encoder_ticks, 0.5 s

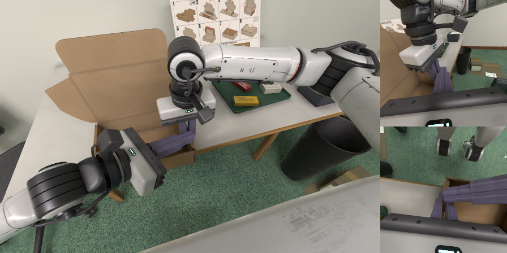R joints 81 29 -82 109 -96 96 -102, 402 -87 829, 0 0 -100, -1 100 0, 8. L joints 38 38 -63 138 -148 46 24, 361 -78 903, 39 -84 -38, -91 -42 0, 0. Torso joints 276. Base. Head -16 52. Camera 142 -21 1238, 59 -17 -79, -27 -96 0
2966,2380,1118,3292,952,3145,892,8,2479,2485,1330,3620,363,2576,2321,0,276,0,0,2048,1867,2639

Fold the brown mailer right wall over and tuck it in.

2958,2381,1112,3289,942,3137,889,7,2466,2483,1323,3609,349,2565,2313,0,275,0,0,2048,1866,2639
